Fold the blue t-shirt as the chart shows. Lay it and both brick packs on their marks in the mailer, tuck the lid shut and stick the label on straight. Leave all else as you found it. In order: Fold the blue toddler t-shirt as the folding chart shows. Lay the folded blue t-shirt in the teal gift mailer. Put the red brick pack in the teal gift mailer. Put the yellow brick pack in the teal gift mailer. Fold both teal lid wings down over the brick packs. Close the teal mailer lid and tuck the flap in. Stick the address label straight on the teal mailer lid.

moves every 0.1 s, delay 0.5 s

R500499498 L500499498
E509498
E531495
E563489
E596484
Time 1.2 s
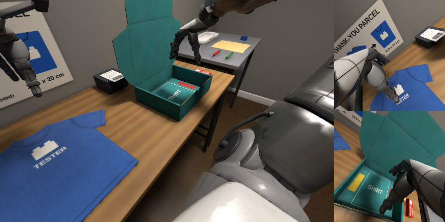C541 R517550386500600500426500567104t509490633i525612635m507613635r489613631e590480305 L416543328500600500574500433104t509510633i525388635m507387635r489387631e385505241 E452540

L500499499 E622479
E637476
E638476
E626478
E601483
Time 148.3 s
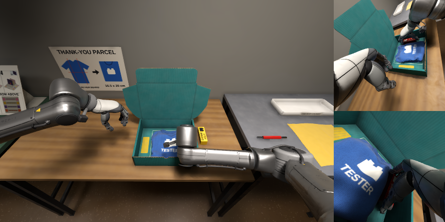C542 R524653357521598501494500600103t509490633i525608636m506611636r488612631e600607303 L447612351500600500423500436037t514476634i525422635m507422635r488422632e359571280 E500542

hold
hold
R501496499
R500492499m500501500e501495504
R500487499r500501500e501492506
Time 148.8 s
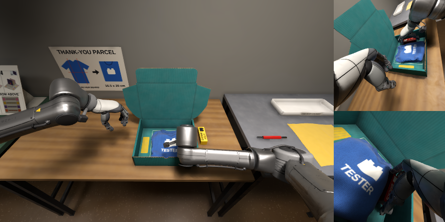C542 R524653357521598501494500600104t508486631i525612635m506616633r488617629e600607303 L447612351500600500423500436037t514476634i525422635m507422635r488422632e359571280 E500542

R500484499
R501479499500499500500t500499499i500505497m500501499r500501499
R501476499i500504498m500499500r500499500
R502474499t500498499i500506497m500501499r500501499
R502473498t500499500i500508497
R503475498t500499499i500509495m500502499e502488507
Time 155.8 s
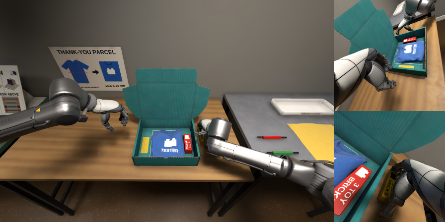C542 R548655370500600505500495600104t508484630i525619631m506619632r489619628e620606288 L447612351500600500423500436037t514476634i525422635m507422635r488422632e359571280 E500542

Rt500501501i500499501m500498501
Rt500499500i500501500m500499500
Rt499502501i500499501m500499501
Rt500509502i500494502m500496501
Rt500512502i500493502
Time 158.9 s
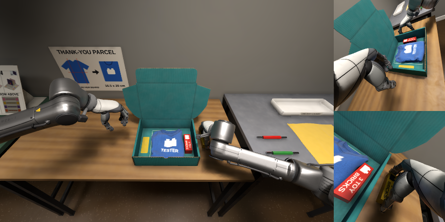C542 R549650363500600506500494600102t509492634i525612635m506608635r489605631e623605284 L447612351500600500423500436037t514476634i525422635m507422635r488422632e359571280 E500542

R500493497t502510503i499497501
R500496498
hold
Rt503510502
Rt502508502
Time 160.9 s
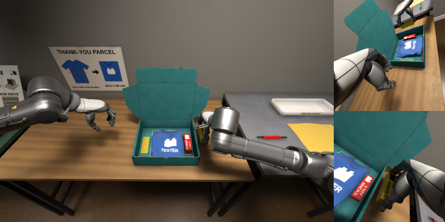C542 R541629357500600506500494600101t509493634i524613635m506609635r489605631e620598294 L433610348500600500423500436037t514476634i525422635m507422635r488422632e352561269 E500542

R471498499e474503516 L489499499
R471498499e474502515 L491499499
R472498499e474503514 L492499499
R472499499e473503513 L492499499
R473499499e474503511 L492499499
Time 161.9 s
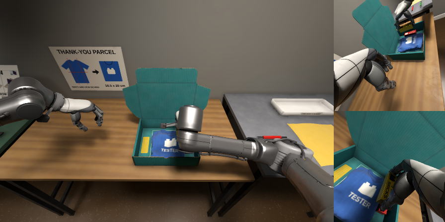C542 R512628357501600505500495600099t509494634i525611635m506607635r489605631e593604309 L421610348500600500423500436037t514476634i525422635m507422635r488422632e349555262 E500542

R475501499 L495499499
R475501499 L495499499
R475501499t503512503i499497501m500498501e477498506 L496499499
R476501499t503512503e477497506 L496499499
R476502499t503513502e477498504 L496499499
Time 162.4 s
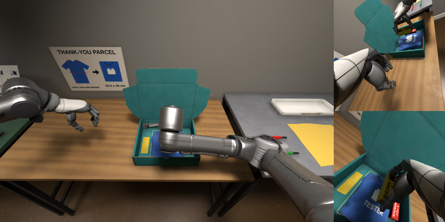C542 R497628357501600505500495600099t509494634i525611635m506608635r489605631e580605313 L417610348500600500423500436037t514476634i525422635m507422635r488422632e349553260 E500542

R476502499t503512502m500496500 L497498499
R478501499t503511502i499494502 L498498499
R481501499t503509502m500495500e484492506 L499499499
R486502499e490488508 L499499499
R491500499e493490506
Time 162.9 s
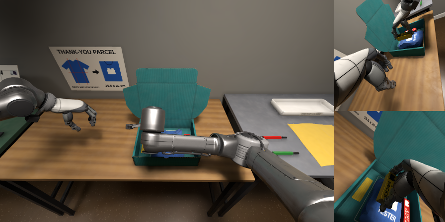C542 R483629357501600505500495600101t509494634i524613635m506609636r489605631e566604316 L414610348500600500423500436037t514476634i525422635m507422635r488422632e349552258 E500542

R496500498e497495503
hold
hold
hold
hold
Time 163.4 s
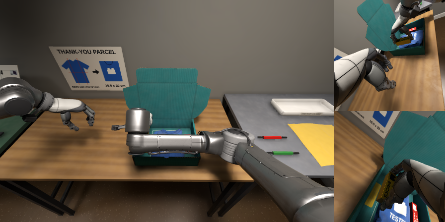C542 R472631357501600505500495600099t510496634i524613635m506608635r489605631e559600318 L413610348500600500423500436037t514476634i525422635m507422635r488422632e349551258 E500542

hold
hold
L502499498
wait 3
R501501500
R501504500
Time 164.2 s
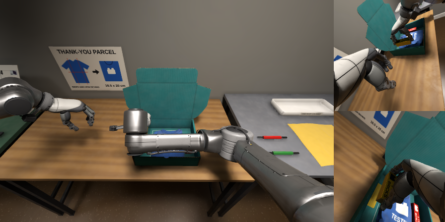C542 R472631357500600505500495600099t510496634i524613635m506608635r489605631e559600319 L413610348500600500423500436037t514476634i525422635m507422635r488422632e349551258 E500542

R502508500500501500500
R502510501
R502513501500501501500i501495501m499496500
R502515501
R502516500501501500500
R502515500501501500500
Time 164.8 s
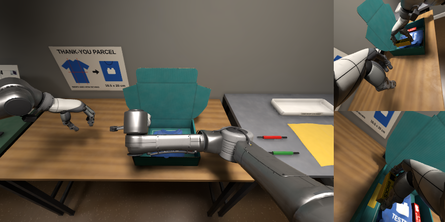C542 R472633357501600505501495600099t510496634i524613635m506608635r489605631e559601318 L413610348500600500423500436037t514476634i525422635m507422635r488422632e349551258 E500542

R501516499e500504497
R501516499
R501515499
R500515499
R501514499
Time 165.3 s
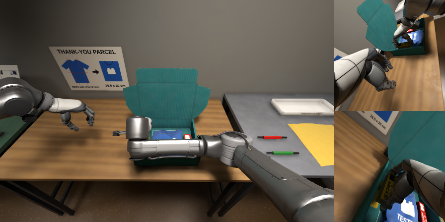C542 R472642358500600506502494600099t509495634i525612635m506608635r489605631e559605316 L413610348500600500423500436037t514476634i525422635m507422635r488422632e349551258 E500542

R501512499
R500509499
R500506499
hold
hold
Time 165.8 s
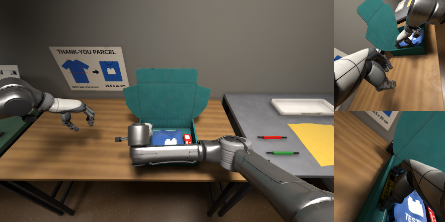C542 R472651358500600506502494600099t509495634i525612635m506608635r489605631e559608313 L413610348500600500423500436037t514476634i525422635m507422635r488422632e349551258 E500542

hold
hold
hold
Rt501506502i500498501m500499501
Rt500499500i500501500m500499500
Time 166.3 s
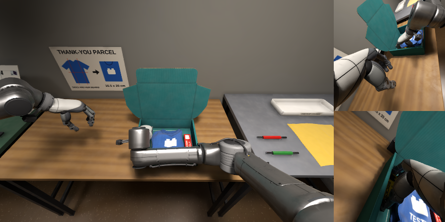C542 R472653359500600507503493600099t509494634i525612635m506608635r489605631e559609313 L413610348500600500423500436037t514476634i525422635m507422635r488422632e349551258 E500542

Rm500501500r500501500
Ri500501500
R501500499t500501500i500502499m500501500r500502500
Rt500501500i500502499m500502500r500503500
Rt500499499i500504498m500503500r500503500
Rt500498499i500505497
Ri500506497r500501500
Rt500499500i500506496
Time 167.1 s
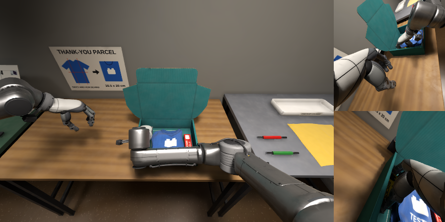C542 R472654359500600506502494600104t509491633i525614634m506609635r489606631e559609313 L413610348500600500423500436037t514476634i525422635m507422635r488422632e349551258 E500542

Ri501506496
Ri501507495
Ri501508495
Ri500500499m500502500r500502500
Rt500499500i500495503m500502499r500506499
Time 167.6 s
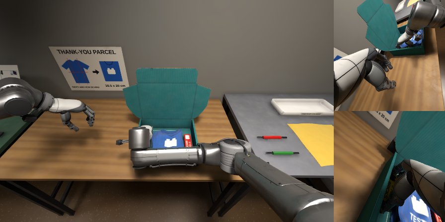C542 R472654359500600506502494600104t509490632i524616633m506612635r489609631e559609312 L413610348500600500423500436037t514476634i525422635m507422635r488422632e349551258 E500542

Ri500492504
Rt500497498i500497501m501503498r500505498
Ri500499500r500503498
Rr500502499
Rt500498499
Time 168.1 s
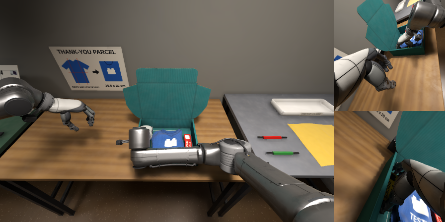C542 R472654358500600506502494600104t509489633i525620631m506613635r489612631e559609312 L413610348500600500423500436037t514476634i525422635m507422635r488422632e349551258 E500542

hold
hold
R501494499
R501490499t500499500i500501500m500501500r500501499
R502485499e500491506
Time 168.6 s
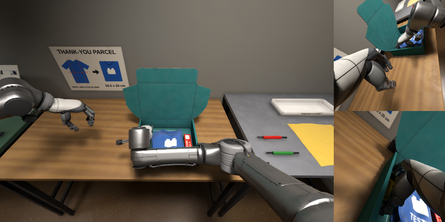C542 R472654358500600506502494600104t508486631i525616633m507616633r489617629e559609312 L413610348500600500423500436037t514476634i525422635m507422635r488422632e349551258 E500542

R503480500
R503476499500499500500
R504473498
R505470497
R506470497501499500500
R506474496e503489508
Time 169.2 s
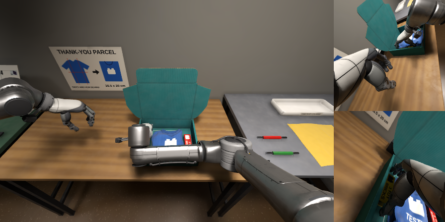C542 R472648358500600506502494600104t508485631i525618632m507617633r489618628e560606314 L413610348500600500423500436037t514476634i525422635m507422635r488422632e349551258 E500542

R508477496501499499500e504489507
R511481496501499499500e507492505
R513484496502499500500
R516486496502498500500
R520487495502498500500
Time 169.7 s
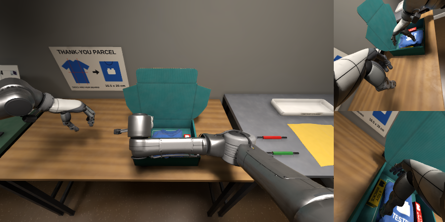C542 R474633357499600507501493600104t508485631i525617632m507617633r489618628e562601318 L413610348500600500423500436037t514476634i525422635m507422635r488422632e349551258 E500542

R523488495503498500500
R526488495504497500500
R528489495504497500500e529494497
R529490495503497500500e531494496
R530491496504497500500e532495494
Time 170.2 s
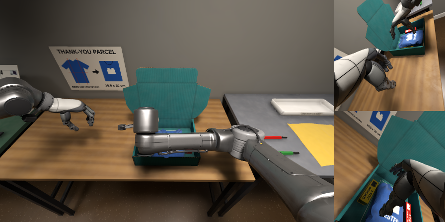C542 R482624356500599511498489599104t508485631i525617632m507617633r489618628e569599319 L413610348500600500423500436037t514476634i525422635m507422635r488422632e349551258 E500542

R531492496504497500500e533496492
R531492496504497500500e534495490
R531492497504497500500e534494488
R530493497504497500500e533494487
R528493497504497501500e532494486 L501499499
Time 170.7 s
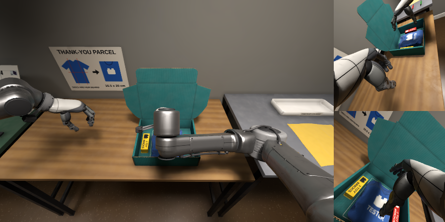C542 R497618354498598518492481598104t508485631i525617632m507617633r489618628e586597316 L413610348500600500423500436037t514476634i525422635m507422635r488422632e348551258 E500542

R527493498504498501500e531493485
R527494499504498501500
R527494499504497501500
R527494499504497500500
R527494499504497501500
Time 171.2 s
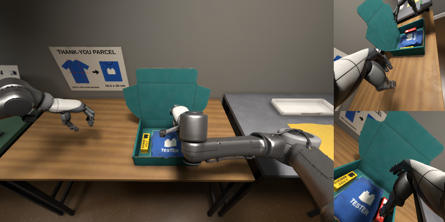C542 R513614353496596526486474595104t508485631i525617632m507617633r489618628e604594310 L413610348500600500423500436037t514476634i525422635m507422635r488422632e348551258 E500542

R528494499505497501500e531489476
R528495499505497501500e531487475
R528495500505497501500e529487473
R528496500504497502500e528487471
R528496500505497502500e526486470
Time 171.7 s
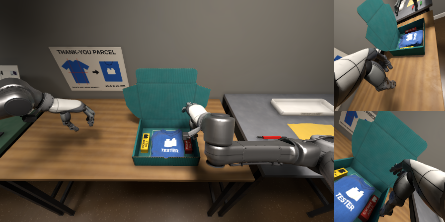C542 R527612353493594533482466592104t508485631i525617632m507617633r489618628e621590299 L412610348500600500423500436037t514476634i525422635m507422635r488422632e348551258 E500542

R528496501505497502500
R527496501505497501500
R525497500504497501500
R522498501504497501500
R517498501503498501500
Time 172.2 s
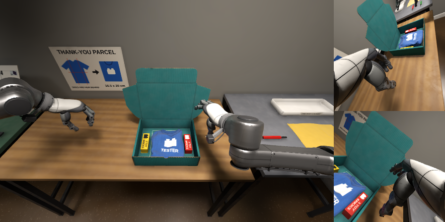C542 R542609354489591541477458588104t508485631i525617632m507617633r489618628e637582284 L412610348500600500423500436037t514476634i525422635m507422635r488422632e348551258 E500542

R511499500502499501500
R506499500
hold
hold
hold
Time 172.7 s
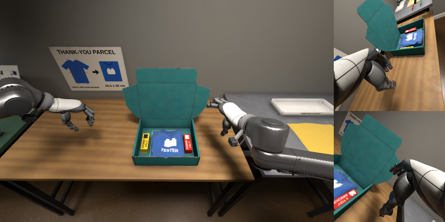C542 R554607355485587547473451583104t508485631i525617632m507617633r489618628e647575269 L412610348500600500423500436037t514476634i525422635m507422635r488422632e348551258 E500542

hold
Rt500501501i500498501r500500501
Rt500503502i500497502m500498501r500498501
Rt500504502i500496502m500496502r500497502
Rt501504502i500496502m500496502r500496502
Rr500497502
hold
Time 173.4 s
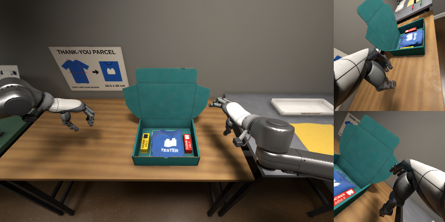C542 R555607356485587548473450582104t508485631i525617633m507617633r489618628e647575268 L412610348500600500423500436037t514476634i525422635m507422635r488422632e348551258 E500542

hold
hold
R505499499499500501500t500501500m500499500r500499500 L500498501499498498500
R510498500497499503500t500503501i500497501m500498500r500498500 L500497504497496497500
R515497502495498505500t500505501i500498501m500499500r500497500 L500496507496495496500
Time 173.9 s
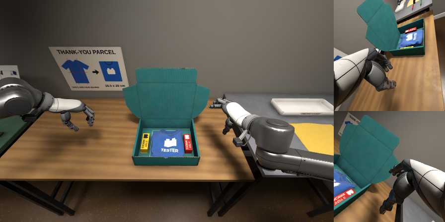C542 R555607356485587548473450582104t509490633i525612635m507613635r489614631e647575268 L412610348500600500423500436037t514476634i525422635m507422635r488422632e348551258 E500542

R519497503493498506500t500512503i499494502m500497501r500495500 L500495510494493495500
R522496504492498507500t501503500i500498500m500497500r500498500 L500494512493491493500
R523496505491498508500t500502499i500499499m500495500r500496500 L501494513492490492500
R523495506491498509500i500500499r500495500 L501494514493490491500
R521495507492499509500t500502499i500497499m500495500 L501494514493490491500
R519495507492499509500t501503500i500495500m500495500r500495500 L501494513493489491500
